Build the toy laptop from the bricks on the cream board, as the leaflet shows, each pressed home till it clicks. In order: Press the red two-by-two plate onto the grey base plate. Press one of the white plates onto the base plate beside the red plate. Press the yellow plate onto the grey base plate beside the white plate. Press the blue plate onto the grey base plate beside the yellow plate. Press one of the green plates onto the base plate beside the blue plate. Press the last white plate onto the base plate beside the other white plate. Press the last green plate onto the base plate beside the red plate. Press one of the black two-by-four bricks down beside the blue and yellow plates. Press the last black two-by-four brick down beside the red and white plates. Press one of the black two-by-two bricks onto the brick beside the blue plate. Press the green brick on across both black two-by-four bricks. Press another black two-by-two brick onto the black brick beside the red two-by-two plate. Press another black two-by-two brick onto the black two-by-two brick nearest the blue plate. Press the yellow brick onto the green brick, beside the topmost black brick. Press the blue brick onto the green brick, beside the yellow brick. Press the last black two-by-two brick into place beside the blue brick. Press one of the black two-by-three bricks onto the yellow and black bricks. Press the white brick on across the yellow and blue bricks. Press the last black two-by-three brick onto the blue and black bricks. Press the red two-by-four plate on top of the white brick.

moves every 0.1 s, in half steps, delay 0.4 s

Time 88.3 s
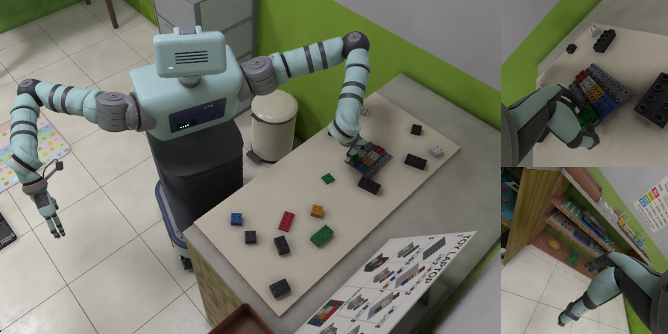C553 R358765402500600500541500409081t513490603i518589604m503590605e328721493 L586759456496599484430485430016t513481591i514441591m505463556e583693517

L503498499
L502500501
hold
L498502504
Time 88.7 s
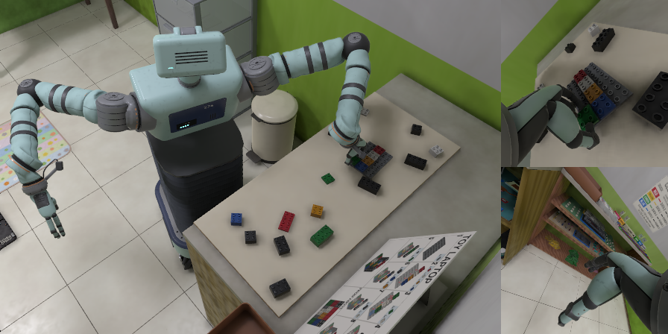C553 R358765402500600500541500409081t513490603i518589604m503590605e328721493 L587761456496599484430486430016t513481591i514441591m505463556e583693516

hold
L499502502499500502500
hold
hold
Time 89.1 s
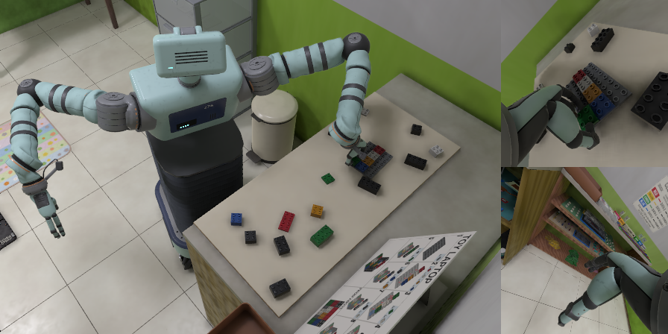C553 R358765402500600500541500409081t513490603i518589604m503590605e328721493 L587761455496599484430486430016t513481591i514441591m505463556e583694516

Lt500498499i500502500
L499498502t500499500i500501500
Lt500501500i500499500
L499496502501500498500t500502500
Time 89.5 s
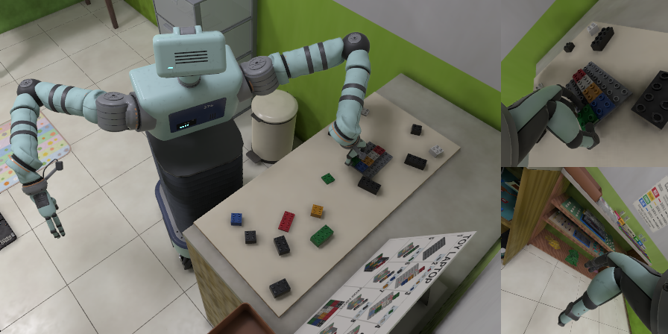C553 R358765402500600500541500409081t513490603i518589604m503590605e328721493 L587761456495599484430485430016t513481591i514441591m505463556e583694516

L499490502509500496500t500503500i500498500
L497484501518502496500t501497500i500500501m500500506
L496484500521502495500t501495500i500500501
L496484503520502492500
L496488503514502496500t500498499i500504499
Lt501491496i502512495m500500498
Lt501484493i503518491
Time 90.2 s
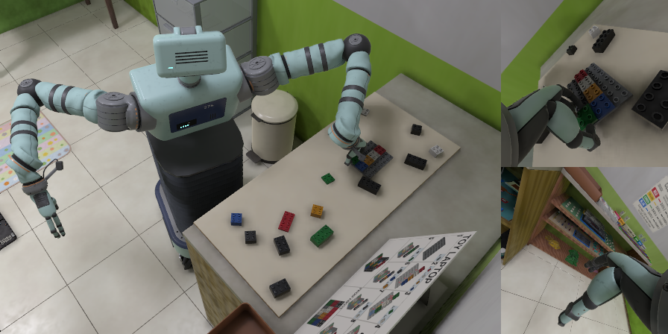C553 R358765402500600500541500409081t513490603i518589604m503590605e328721493 L587760456497599490430491430019t513483591i514440591m505464558e583693513

Lt502480492i504519490m500500497
Lt502480491i504520489m500500497
Lt502479491
Lm500500497
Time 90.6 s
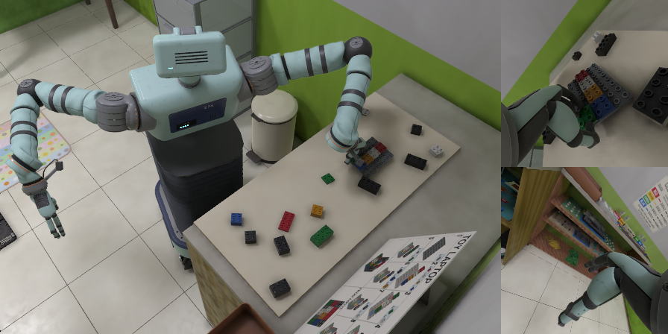C553 R358765402500600500541500409081t513490603i518589604m503590605e328721493 L586758456500600500429500430016t514480591i514441592m505463562e583692508

hold
hold
Lt502479490m500500498
hold
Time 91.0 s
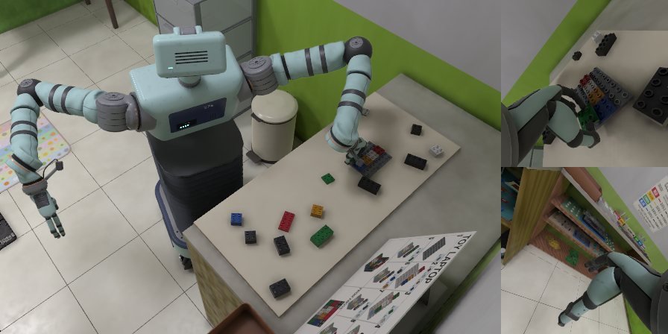C553 R358765402500600500541500409081t513490603i518589604m503590605e328721493 L586758456500600500429500430016t515480591i517441592m505463558e583692508

hold
Lm500499498
hold
L501500503
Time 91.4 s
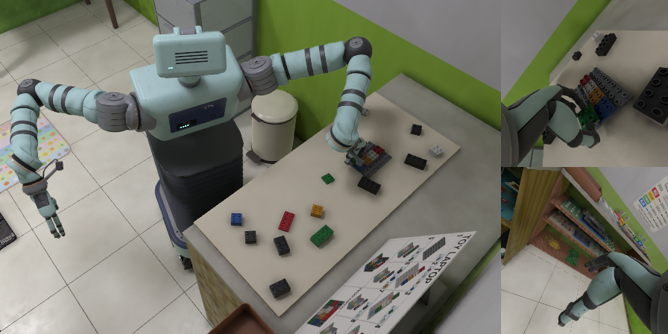C553 R358765402500600500541500409081t513490603i518589604m503590605e328721493 L586758456500600500429500430016t515480592i517441592m505463556e583692508

L501502503
L499504502
L499506502
L499508502
L499512502
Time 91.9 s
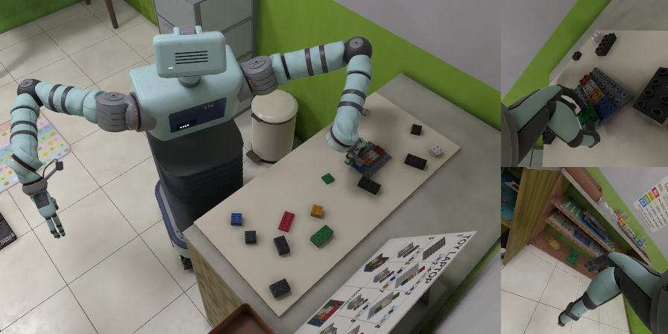C553 R358765402500600500541500409081t513490603i518589604m503590605e328721493 L586758456500600500429500430016t515480592i517441592m505462553e583692508

L502514501
L501520503
L501524503
L503526504t502481494
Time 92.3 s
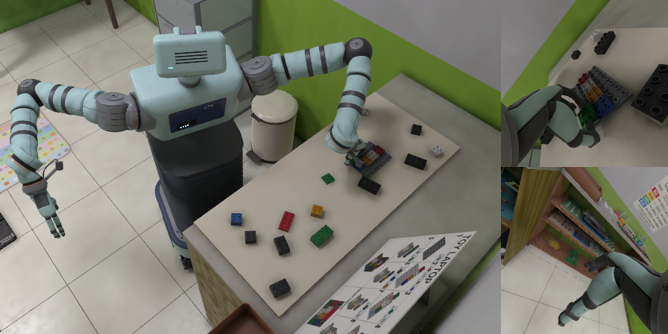C553 R358765402500600500541500409081t513490603i518589604m503590605e328721493 L586760456500600500429500430016t515480592i517441592m505462553e583692508

L504522502
L502514501i500518494
L502496501
L501476503t502483495i501516496m500500499
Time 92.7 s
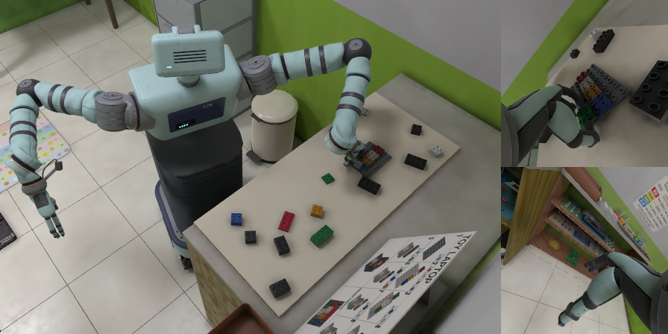C553 R357765402501600500541500409081t513490603i518589604m503590605e328721493 L586762456500600500429500430015t514479589i517440591m505462553e583693507

L503472504t502487496i503514495
L500478504t501490497i502511496
L498486504t500493498i501508497
Lt500495499i500506498
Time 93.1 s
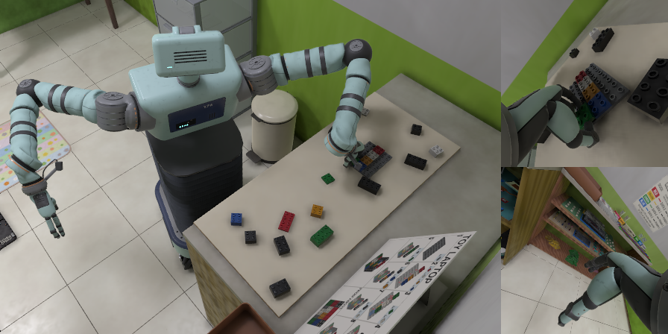C553 R358765402500600501541500409081t513490603i518589604m503590605e328721493 L586762456500600500429500430015t514479589i514442590m505462553e583693507

Lt500496499i501505499
Lt500497499i501504499m500500501
Lt500496499i501505498m500501503
Lt501490496i502511495
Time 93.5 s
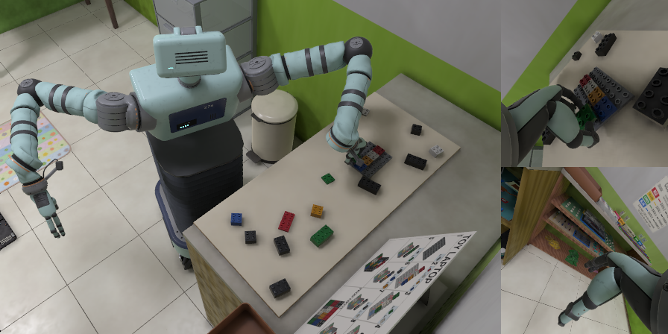C553 R358765402500600500541500409081t513490603i518589604m503590605e328721493 L586758456500600500428500430015t514480590i514441591m505462552e583692508

Lt502483493i503517492
Lt502479491i503518491m500499500
L499498502m500499499
Lt503478489m500499498
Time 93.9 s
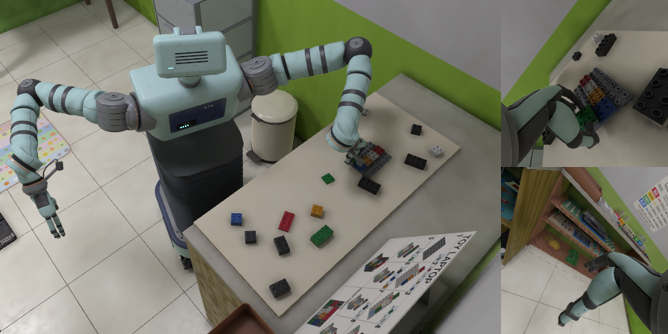C553 R358765402500600500541500409081t513490603i518589604m503590605e328721493 L586758456500600500429500430016t514480591i514441591m505463553e583692508

Lt503477488i503515494
hold
hold
Lt503482490i500513495
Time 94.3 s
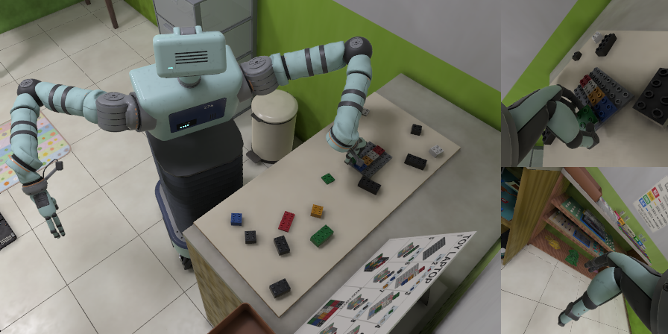C553 R358765402500600500541500409081t513490603i518589604m503590605e328721493 L586758456500600500429500430015t513481592i515445589m505462555e583692508

Lt503485492i499510497
Lt502488494i498508498m500500501
Lt502491495i498505499m500501502
Lt502494497i499503500m500501503
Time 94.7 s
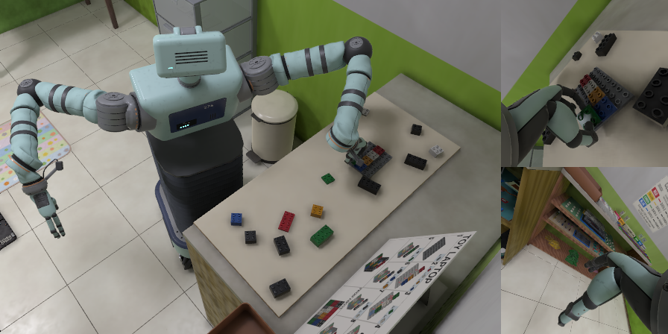C553 R358765402500600500541500409081t513490603i518589604m503590605e328721493 L586758456500600500429500430012t513478592i518446589m505462553e583692508

Lt502497497i500501500m500501503
Lt501497498i501503500m500500503
Lt500496498i501504499
L495500504t500495498i501506498
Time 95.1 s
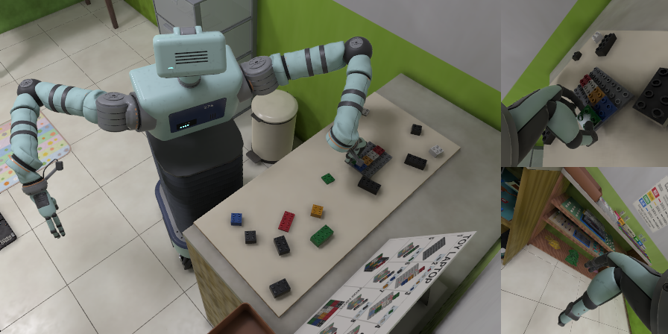C553 R358765402500600500541500409081t513490603i518589604m503590605e328721493 L586758456500600500429500430012t513478591i515445590m505462554e583692508

L492502507t500494498i501507497
L493504505
L496506503t500492497i501508497
L499508502
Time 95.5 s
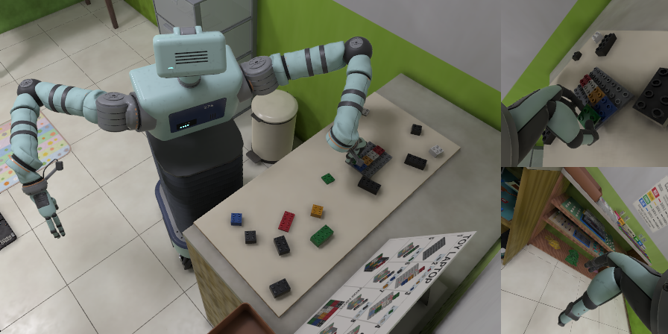C553 R358765402500600500541500409081t513490603i518589604m503590605e328721493 L586758456500600500429500430012t515477591i515444591m505463558e583692508

L502510501t500490496i501508497m500500499
L501510503
L501516503t501489496i502509496
L501520503
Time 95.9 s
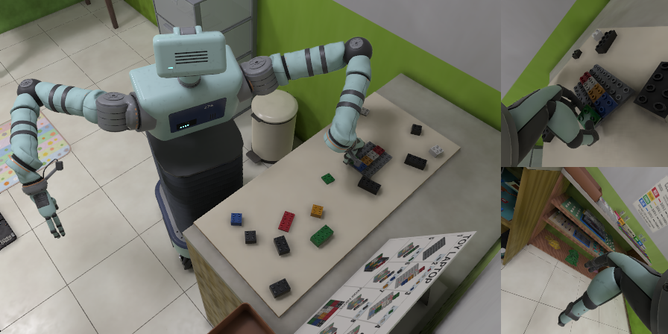C553 R358765402500600500541500409081t513490603i518589604m503590605e328721493 L585759457500600500429500430012t514478591i515445591m505463558e583692508

L503524504
L503528504t501489497i501512497m500500499
L504532505
L504530505
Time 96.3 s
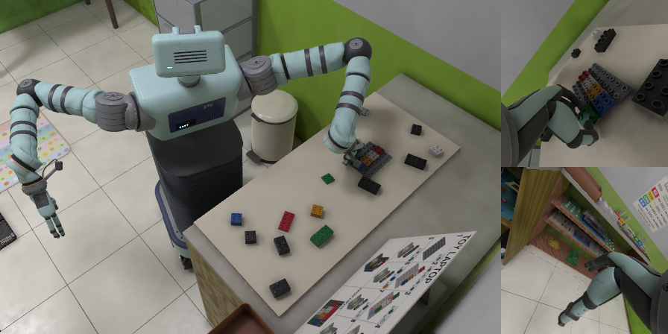C553 R357765402500600500541500409081t513490603i518589604m503590605e328721493 L585761457500600500429500430011t514477590i515445590m505463557e583693508

L504524505t502490500i503516495m500500499
L504504505
L504482505t501492500i502513496
L503476504t501497499i500504499
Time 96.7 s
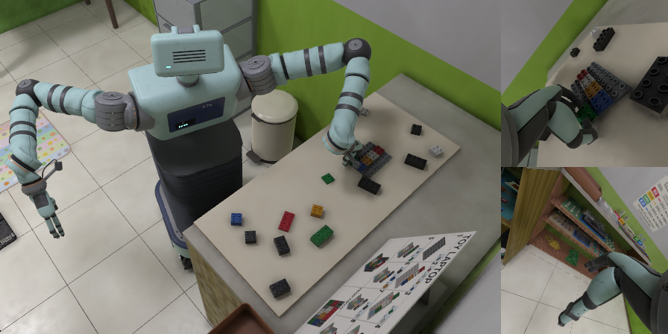C553 R357765402501600500541500409081t513490603i518589604m503590605e328721493 L584762456500600499429500430011t514475586i514441590m505463556e583693507

L498478504t500499497i499497500m500500501
hold
hold
hold
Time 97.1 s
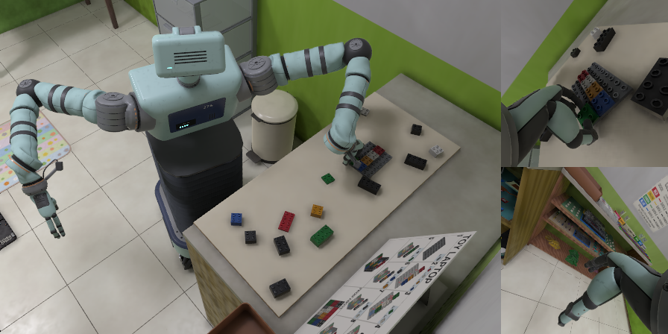C553 R358765402500600500541500409081t513490603i518589604m503590605e328721493 L585761457499600500429500430011t514476588i515443591m505463555e583693508

L502498501t500499499
hold
Li500502499
Lt499499499
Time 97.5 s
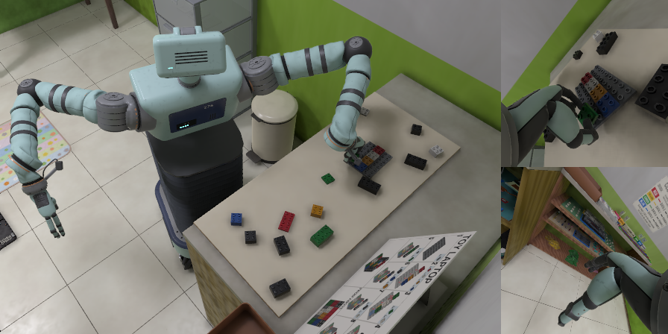C553 R358765402500600500541500409081t513490603i518589604m503590605e328721493 L585758457500600500429500430012t514476587i514440591m505463556e583692509

hold
Lt499499498i500503499
hold
hold
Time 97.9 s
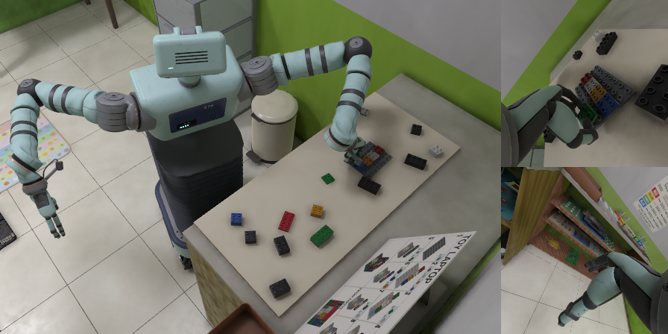C553 R358765402500600500541500409081t513490603i518589604m503590605e328721493 L585758457500600500429500430012t514476586i514440591m505463556e583692509

hold
hold
Li500504499
hold
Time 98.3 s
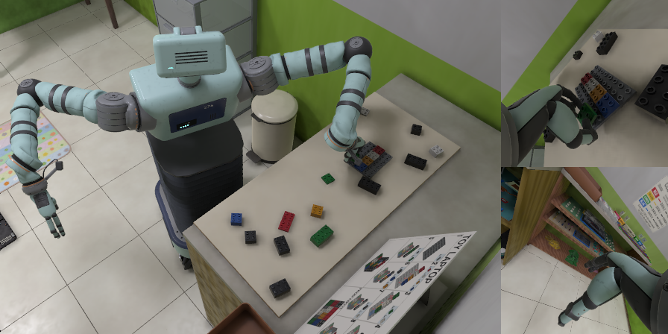C553 R358765402500600500541500409081t513490603i518589604m503590605e328721493 L585758457500600500429500430012t514476585i514440591m505463556e583692509

hold
hold
Lt500499500i500505499
Li501505498
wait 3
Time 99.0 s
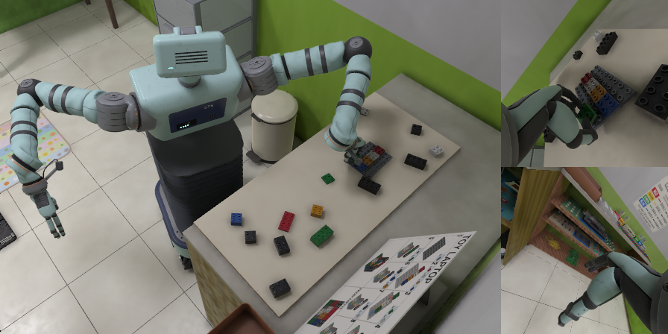C553 R358765402500600500541500409081t513490603i518589604m503590605e328721493 L585758457500600500429500430012t514476585i514440591m505463556e583692509

L502500501504506509500t500499499
L502502501507510517500i501505498
L502502501507512522500
L502500501508514523500
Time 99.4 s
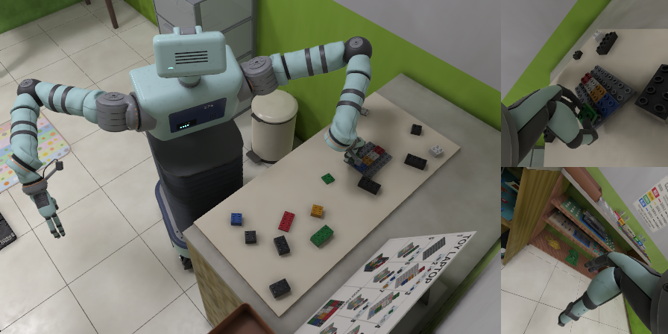C553 R358765402500600500541500409081t513490603i518589604m503590605e328721493 L585758457500600500429500430012t514476586i514441591m505463556e583692509

L502502501508514523500
L502502501507512522500
L501500503504508514500t499499498i500506498
hold
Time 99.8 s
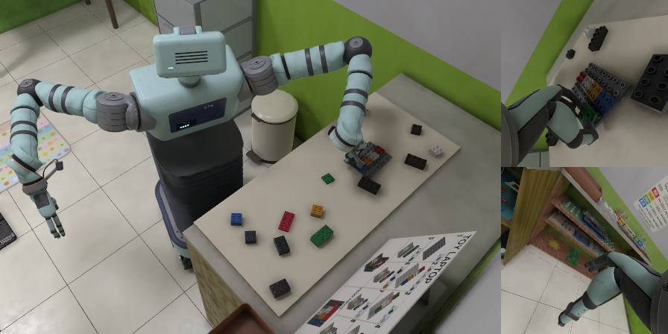C553 R358765402500600500541500409081t513490603i518589604m503590605e328721493 L585759457487599506424494435012t514476586i514441590m505463556e583692509

hold
hold
hold
L500500500506502506500
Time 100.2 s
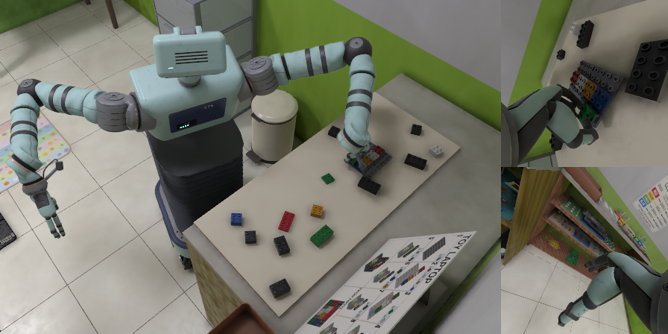C553 R358765402500600500541500409081t513490603i518589604m503590605e328721493 L585759457475596512420487441012t514476586i514441590m505463556e583692509

L502504501513502509500t499498499
L502504501510502507500
L502504501
hold
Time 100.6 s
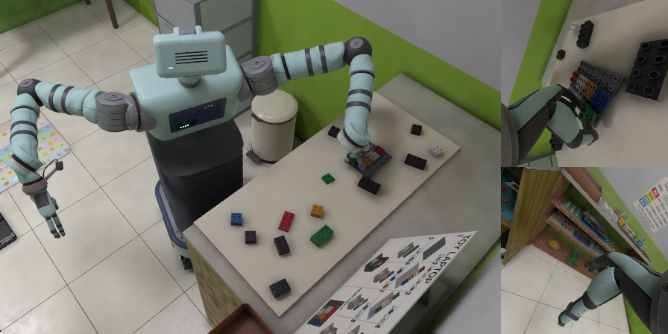C553 R358765402500600500541500409081t513490603i518589604m503590605e328721493 L585759457475596512420487441012t514476585i514441590m505463556e583692509

L502498501
L502500501
Li501506498
L499502502
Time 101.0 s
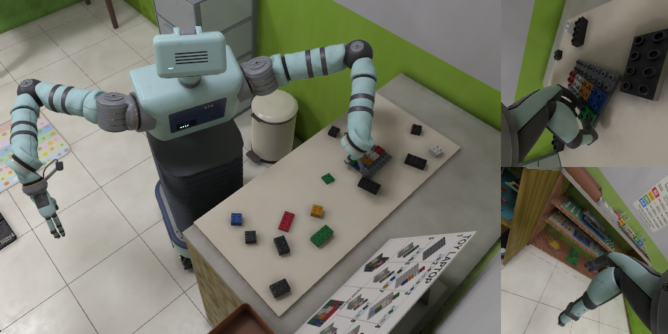C553 R358765402500600500541500409081t513490603i518589604m503590605e328721493 L585761457471594518420486441011t514476586i514441591m505463556e583693506

L499504502t500498498
L499504502
hold
hold
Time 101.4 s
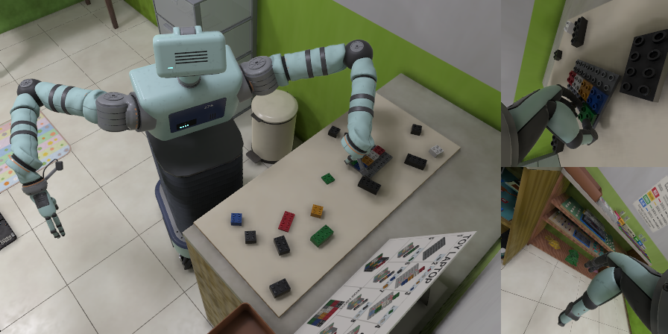C553 R358765402500600500541500409081t513490603i518589604m503590605e328721493 L586761457471594518420487441011t514476586i514441590m505463556e583693506

L499502502t499503501i500501500
L499498502t499504502i499500500
Lt498504502i499499500
Lt499504501i499498500
L499498502500500500500i499497501
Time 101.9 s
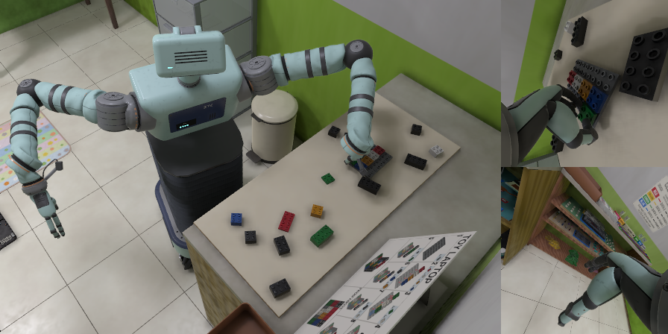C553 R358765402500600500541500409081t513490603i518589604m503590605e328721493 L585761457471594518420487441012t514476585i514441590m505463556e583693506

L501498503t500502499i499496501
Lt501500499
Li499496501
hold
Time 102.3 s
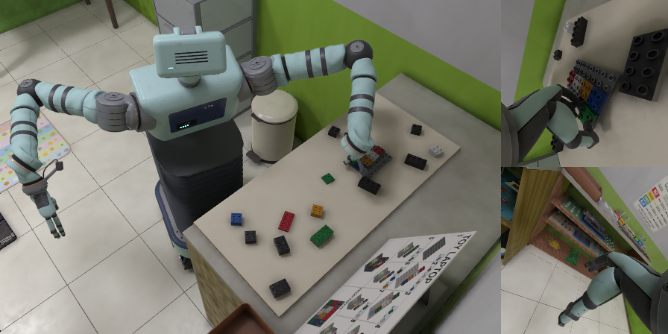C553 R358765402500600500541500409081t513490603i518589604m503590605e328721493 L585761457471594518420487441016t513480587i514441590m505463556e583693506

Li499497501
Li499497501
hold
Lt499505502i498494501m500500502
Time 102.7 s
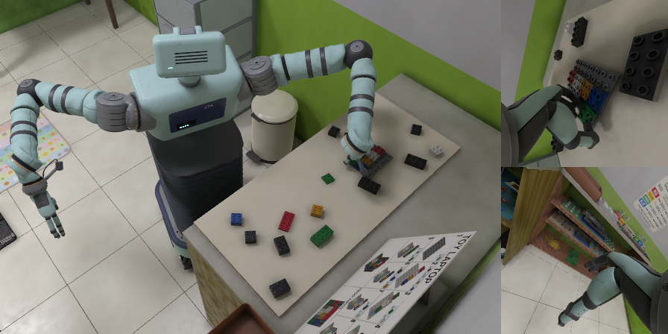C553 R358765402500600500541500409081t513490603i518589604m503590605e328721493 L585761457471594518420487441017t514480587i514438590m505463556e583693506

Lt499506502m500501504
Lt499506503i498494502m500500504
Lt500504502i499496501m500500504
hold
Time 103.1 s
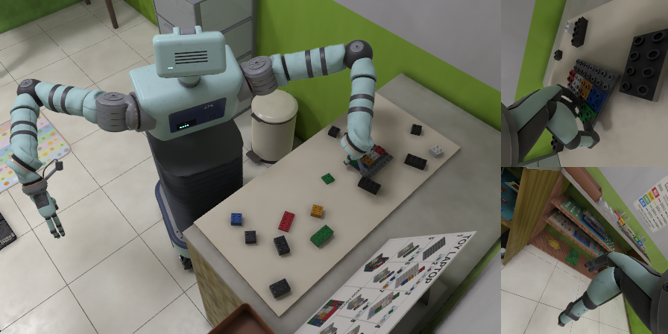C553 R358765402500600500541500409081t513490603i518589604m503590605e328721493 L585761457471594518420487441018t514480587i514436590m505463556e583693506

hold
Li499498501
Li499499501
L502496505
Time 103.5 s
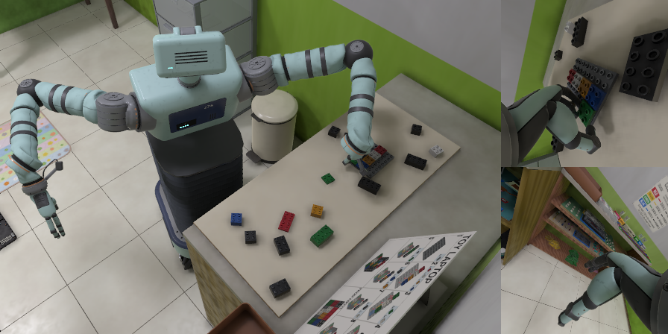C553 R358765402500600500541500409081t513490603i518589604m503590605e328721493 L585761457471594518420487441026t513486590i513432591m505463561e583693506

L503494506499498497500
L503492506493494487500i499500500
L502488505487492477500i500502499
L500488504484490474500i501503499
L500488504484488474500t500498500
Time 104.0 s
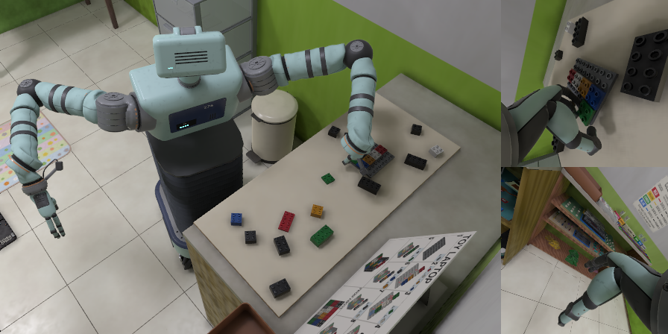C553 R358765402500600500541500409081t513490603i518589604m503590605e328721493 L586761457472594518420487441028t513487590i513431592m505463562e583693506

L500488504484488474500t500499500i500501500
L501490503488490476500t500494499i500506498m500500499
Lt500499500i500503500m500500501
Lt500495500i501506499m500500499
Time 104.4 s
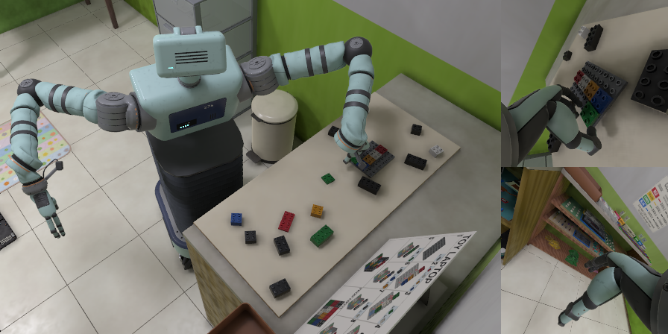C553 R358765402500600500541500409081t513490603i518589604m503590605e328721493 L587759458487599508423495437027t513487590i513433591m505463562e583693509

L499498502500500500500t500503501i500500501m500501500
Lt500501500i500502500m499500500
Lt501500500i500503501m500500501
L502498505500502500500t501497500i501504501
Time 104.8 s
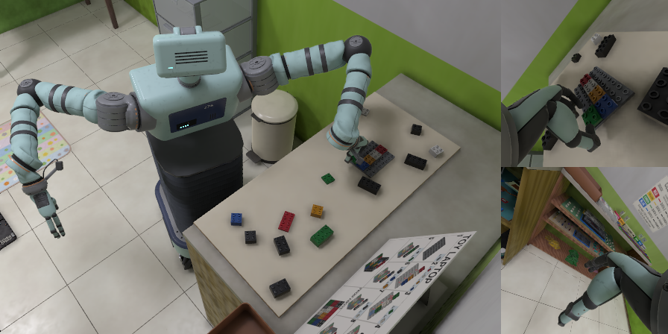C553 R358765402500600500541500409081t513490603i518589604m503590605e328721493 L587758458500600501426500433021t513484590i514437590m505463562e583692511

L503498508t501496500i501505500
Lt500496500i500505500
Lt500496500i500505500
Li500505500
Lt500497500i500505500
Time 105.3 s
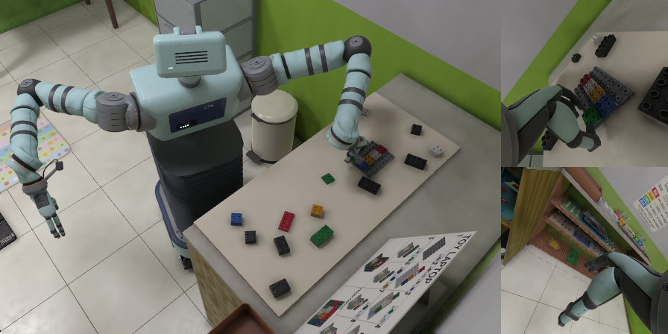C553 R358765402500600500541500409081t513490603i518589604m503590605e328721493 L587758458500600501426500433019t514483590i514441592m505464562e583692511

Lt501497500i501505500
Lt501497500i501505500
Lt501496500i501505500
Lt500496500i501505500
